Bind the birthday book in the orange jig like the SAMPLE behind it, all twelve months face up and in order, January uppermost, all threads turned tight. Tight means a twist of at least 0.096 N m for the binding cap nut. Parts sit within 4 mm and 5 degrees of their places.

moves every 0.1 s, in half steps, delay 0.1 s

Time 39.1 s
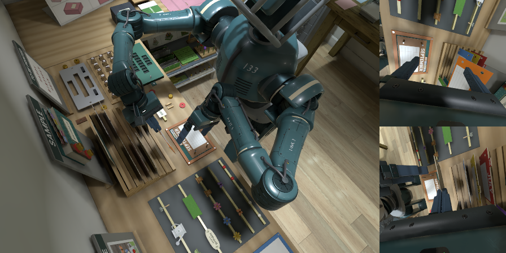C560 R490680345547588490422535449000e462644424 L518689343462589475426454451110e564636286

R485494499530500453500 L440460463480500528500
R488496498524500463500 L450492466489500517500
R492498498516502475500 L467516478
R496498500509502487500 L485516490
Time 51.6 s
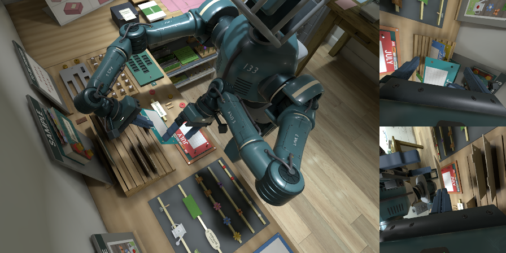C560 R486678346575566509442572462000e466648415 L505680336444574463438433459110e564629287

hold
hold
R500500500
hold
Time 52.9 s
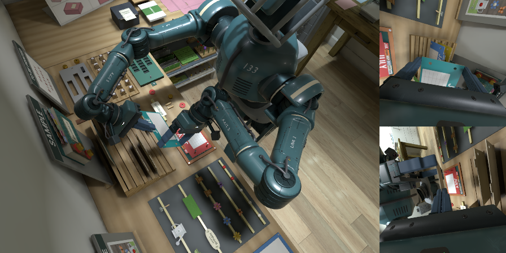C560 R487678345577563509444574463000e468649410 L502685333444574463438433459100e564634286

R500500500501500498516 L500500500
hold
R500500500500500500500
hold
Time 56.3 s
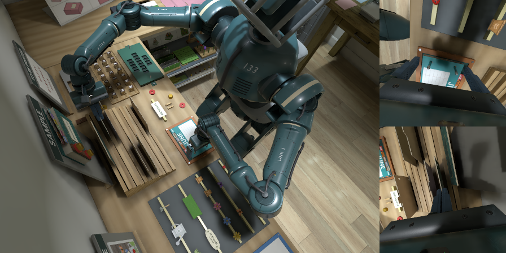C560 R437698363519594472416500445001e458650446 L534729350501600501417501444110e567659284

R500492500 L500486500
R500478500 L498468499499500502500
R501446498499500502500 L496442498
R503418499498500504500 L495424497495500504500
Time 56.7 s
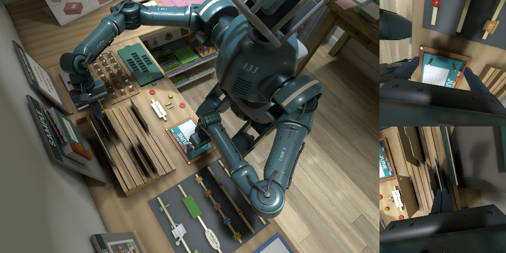C560 R437695363519594472417501445000e458649446 L533724350500600500417500444110e567657284

R504396502498500504500 L484416491490500515500
R509392500500500500500 L471414487484500525500
R542422486509500487500 L459416483479500530500e490434506
R577460471519500469500e509472441 L454418480477500535500
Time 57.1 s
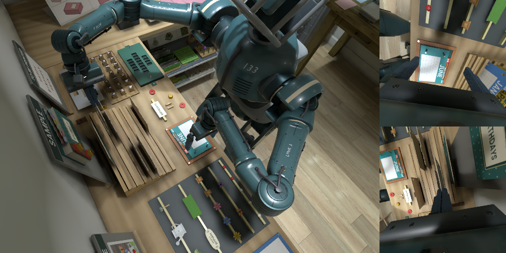C560 R439673363519594472416500445000e458640445 L529706348486599491418484445110e566647283

R598496462526500460500 L450418480476502537500
R605516461528500456500 L447416480476502537500
R608528460529500454500 L447418480477500535500
R606526459529500454500 L448424479477500535500
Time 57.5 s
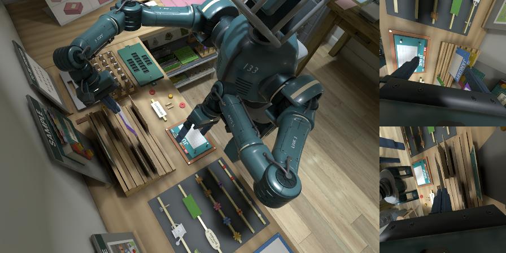C560 R460673355546588490422535449000e461638431 L518688343461588474426453452110e564633286

R606524459529500454500 L448452470481500531500
R601522461525500457500 L450484466486500522500
R576516468520500467500 L461508472
R550510479515500476500 L474518481498500504500
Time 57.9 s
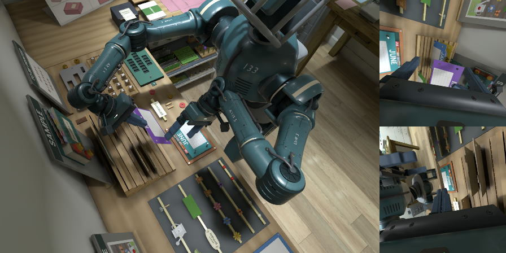C560 R482677346572569507439568460000e466646415 L507679337445575463437434459110e564628287

R525504491 L487512491
R508502498502502496500 L496504498
hold
hold
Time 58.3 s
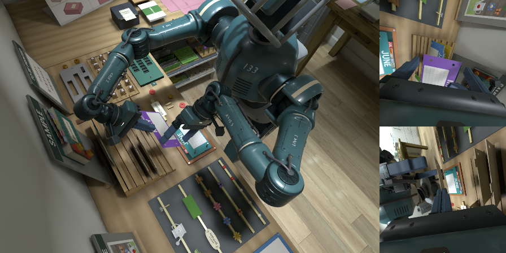C560 R487678345577563510444575464000e468649410 L504682335444574463438433459110e564631287

hold
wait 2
L491510495
L485520490500502500500
L487518491
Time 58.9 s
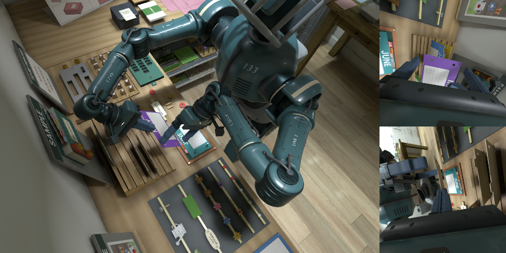C560 R487678345577563509444574464000e468649410 L504682335444574463438433459110e564631287

L492512493500500500486
hold
hold
hold
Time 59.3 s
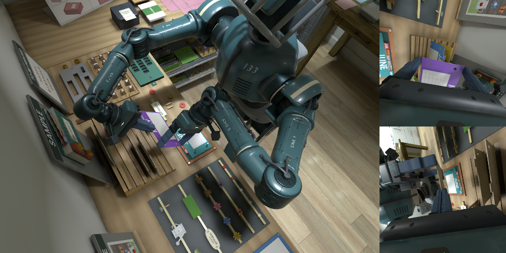C560 R487678345577563510444574464000e468649410 L502685333444574463438433459100e564633286

R500500500500500500516
hold
hold
hold
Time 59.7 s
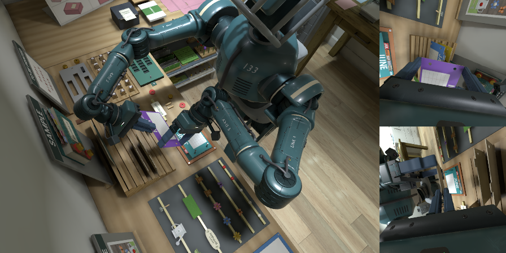C560 R487678345577563510444574464012e468649410 L502685333444574464438433459100e564633286

R496498498 L502502501
R482492495497500505500 L513516509501500498500
R469488490491500513500 L529534518504500493500
R467504480482500529500 L549556527514500478500
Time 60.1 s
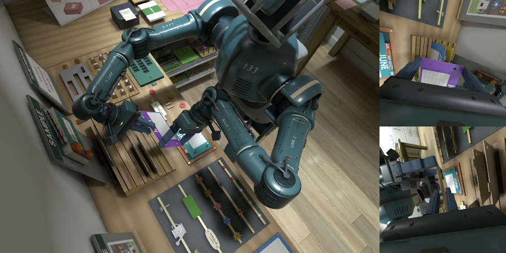C560 R485678344576564509443573463016e468648409 L503687334444575464437434459100e564634286

R472524471473498542500 L568576534524500463500e504530493
R472532467468498551500 L576584536529500454500
R471534466468500551500 L578582537530500453500
R471534466465500552500 L577580539530500453500
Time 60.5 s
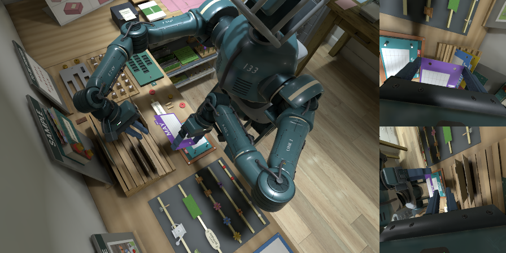C560 R479681339555583496426547451016e467644413 L516702341464590477424457451100e564640285

R474538468469500549500 L571574536529498454500
R484544480478500533500 L556558528523498465500
R492546489489500517500e494506515 L540538519515500476500
R497532496e498504504 L520520509508500489500
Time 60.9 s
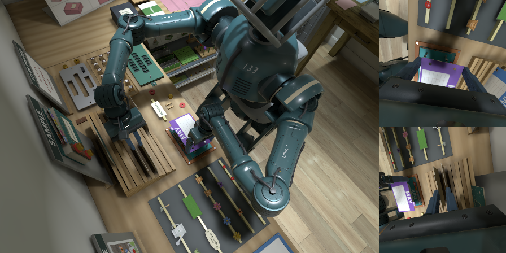C560 R474690332526594476417509445016e464643419 L531717349495600497417494445100e566651283

L505506503
L500500500500500500500
R500500500
R500500500500500500500
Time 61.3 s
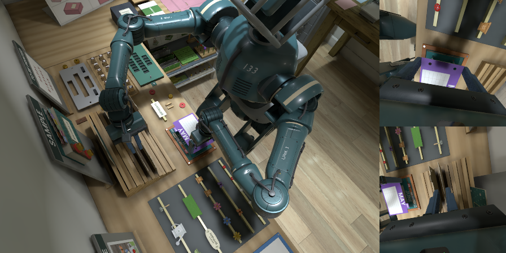C560 R473694332523594475417506445016e463644420 L534720350500600500416500445100e567653283

hold
hold
hold
R500516500 L500508500
R500532500499500502500 L501518498
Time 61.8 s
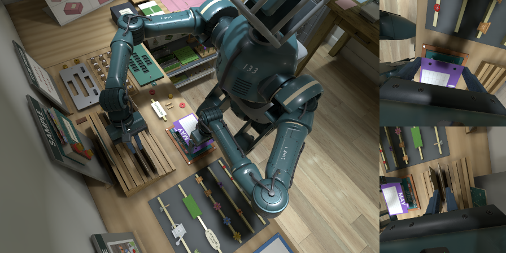C560 R473694332523594475417506445016e463644420 L534720350500600500416500445100e567653283

R504540502498500504500 L501524498
R505536503494500506500 L501526498
R504528505 L500530500e495508504
R503520504498502504484 L499532502500500500510e496512503
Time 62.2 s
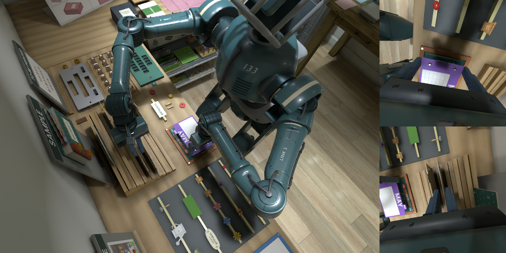C560 R474702332520594473417502444016e463647421 L534725349500600500416500445100e567656283

L500524500
R500502500499500502500
hold
hold
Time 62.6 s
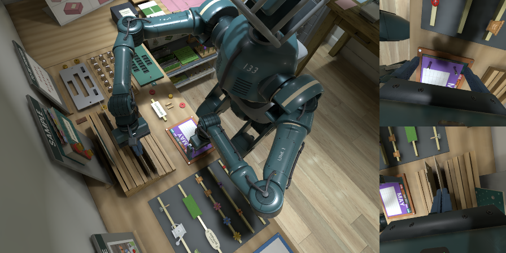C560 R475704333519594472417500445001e462648422 L534729350500600500416500445110e567658284

R500500500
R500498500 L500496500
R500490500 L500482500
R500474500 L498462499
R500438500500500500500 L495432497497500505500
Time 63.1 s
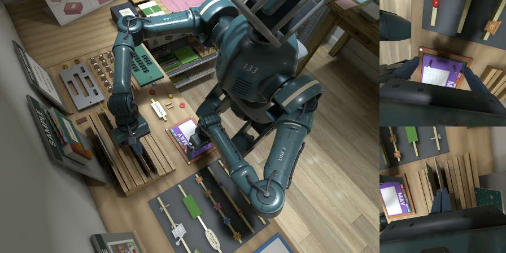C560 R475702333519594472417500445001e462647423 L534726350500600500416500445110e567657284

R500404500501500498500 L487408495494500511500
R504386502506500494500 L473402488486500522500
R508386507509500487500 L458402482478500533500e489428508
R518430517518500471500 L450406480475500539500
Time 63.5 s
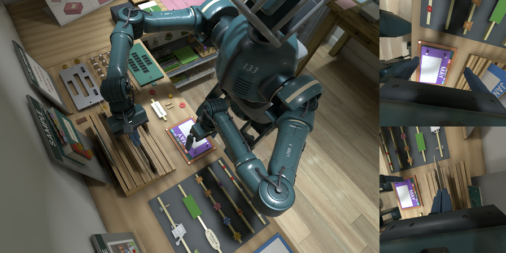C560 R475681333522594474417504445001e463639422 L529707347488599492417486446110e567646283

R527474526527500458500 L443406479473500542500
R530506530531500451500 L439408478473500542500
R532514529531500451500 L440412477474500540500
R533516531532500449500 L439432470476500537500
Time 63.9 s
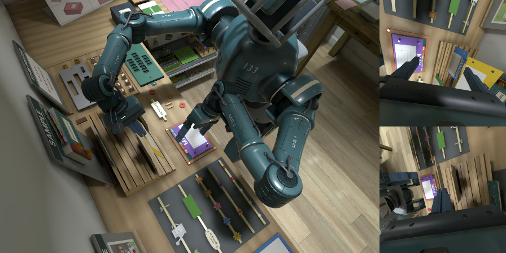C560 R480676338550586492424540450001e465638416 L517686343458587473427451452110e564632286

R530514530530500453500 L442464464480500528500
R523512521525500461500 L454496468489500517500
R515506515517500473500 L467514478e505508496
R510502507509500487500 L483514489
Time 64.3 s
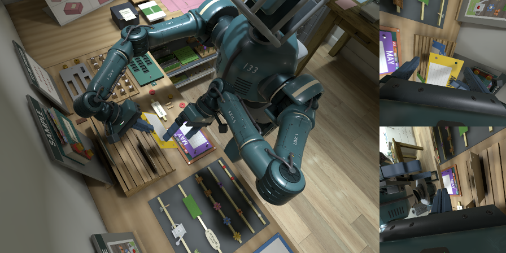C560 R486678344575566508441571461001e468647411 L506680336444575463438434459110e564629287

hold
hold
hold
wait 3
L489510494
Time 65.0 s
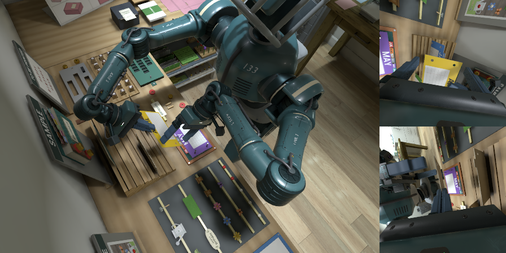C560 R487678345577563510444574463001e468649410 L504681335444575463438433459110e565629287

L481520490499502502500
L484518491
L491510495500500500486
L495506497
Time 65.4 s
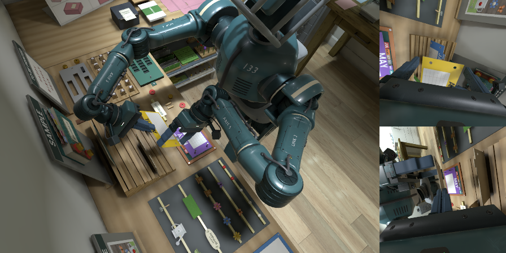C560 R487678344577563510444574463001e468649410 L502684333444574464438433460110e564631286

hold
hold
R500500500500500500515
hold
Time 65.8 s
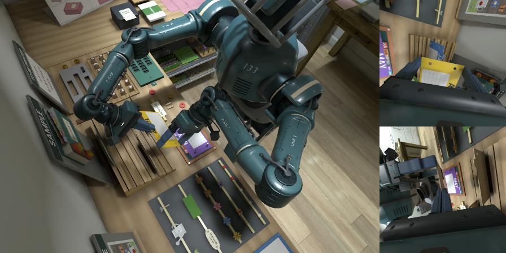C560 R487678344577563510444574463001e468649410 L501685333444574464438433460100e564632286

hold
hold
R497498501 L503502504
R484490505499500502500 L515514510501500498500
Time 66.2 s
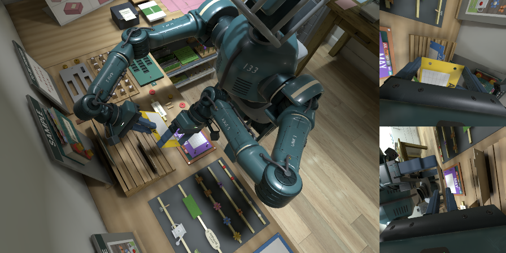C560 R487678345577563510444574463016e468649410 L501685333444574464438433460100e564632286

R468484512494500506500 L529532518503500495500
R464502537487500520500 L546552525512500482500
R465524565480500533500 L561566530520500467500
R463532582474500540500 L571576533526500460500
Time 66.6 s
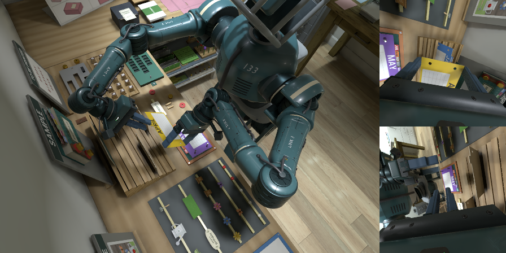C560 R481677348572569507439568460016e465647415 L507692337449579467434439457100e563635286

R460534587472500544500 L574580535529500454500e510538490
R461536590472498544500 L576580536530500453500
R460536592472498544500e498498647 L576578536529500454500
R463548585473500542500 L565564531525498461500
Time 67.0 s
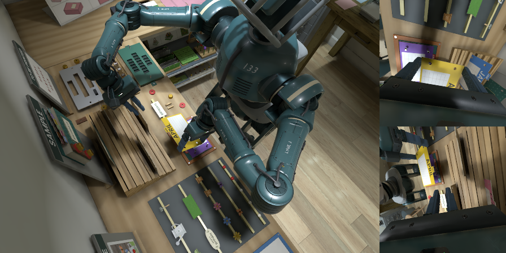C560 R473685367547588490422536449016e458646445 L523709344478596486419473448100e565644284

R470562572478500536500 L547544523518498471500
R483568548488498523500 L525524513511500483500
R494558520495498509500 L509510505
R501536503
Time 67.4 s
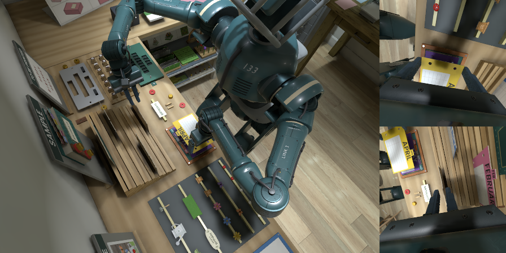C560 R467697382524594475417506445016e461649470 L533719350500600500416500445100e567652283

R502514501
hold
hold
hold
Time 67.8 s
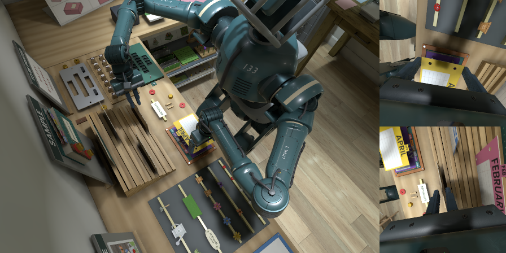C560 R467702383523594474417505445016e461651471 L534720350500600500416500445100e567652283

R503516499 L498508499
R505530503 L498516499
R507538504498500504500 L500522500
R507536504496500507500 L500524500
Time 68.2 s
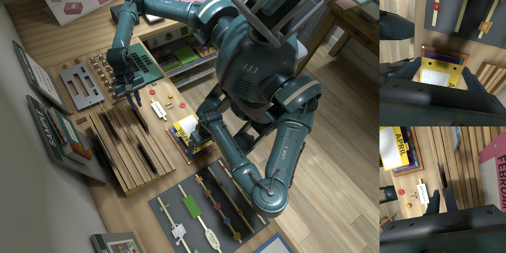C560 R467706383523594474417505445016e461653471 L534722350500600500416500445100e567653283

R504530505497500505500 L500530500
R503520504498500504484 L500532500498500499510
R502510501 L500520500
hold
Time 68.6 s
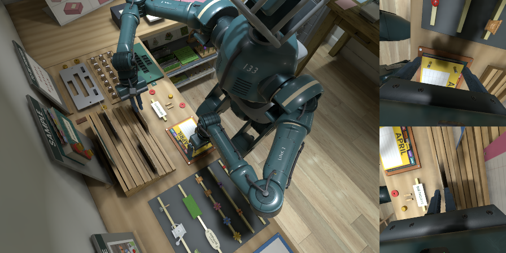C560 R468712384519594472417501444007e462655473 L534728350500600500416500445107e566657284

hold
R500498500 L500496500
R500490500 L500482500
R500472500 L500462500
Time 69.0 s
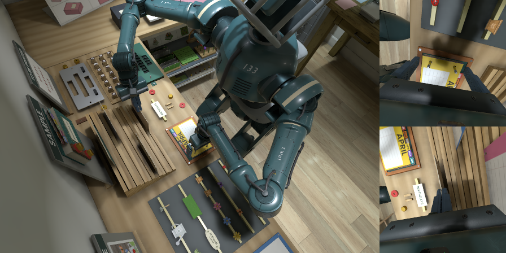C560 R469712384519594472417501444001e462655473 L534728350500600500416500445110e566657284

R500436500 L495432497497500505500e503456495
R501402498501500498500 L487408495494500511500
R502380492503500495500 L473402488486500522500
R508382481507500488500 L458406482478500533500
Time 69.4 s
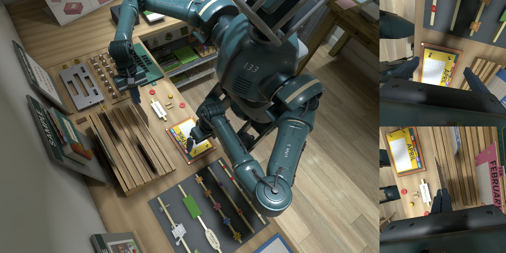C560 R469696383520594473417502445001e461650473 L531712349494600496417493445110e566648283

R525416450517500473500e481464413 L448406479474500540500e488430514
R542462418527500458500e480480369 L444408477473500542500e491430516
R547488400531500451500e488498348 L441408475473500542500
R548494399532502449500 L440410477474500540500
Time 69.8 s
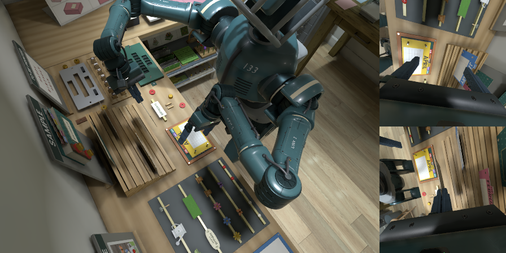C560 R475680371542590487420529447001e458643455 L520691344465591477424458450110e565634286

R548496403531502451500 L440434472477500535500
R544496406530500453500 L439462465482500529500
R535496423524500463500 L451494469491500518500
R526496444517502473500 L465514477
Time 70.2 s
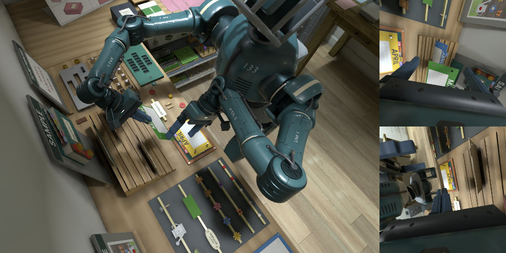C560 R484679350571570506438567459001e462646422 L507679337445575464437434458110e564626288

R513498471508502486500 L483516489
L495506497
R498500499500502500500
hold
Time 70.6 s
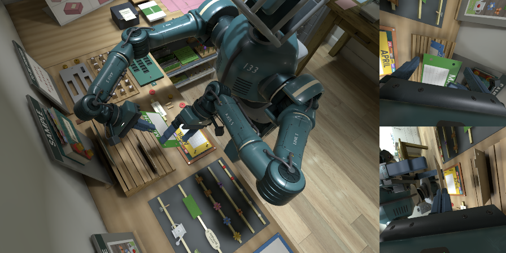C560 R487678345577563510444574463001e468648410 L504681335444574463438433459110e564629287

R500500500500500500500
R500500500 L500500500
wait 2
L492510493498502499500
L486520488
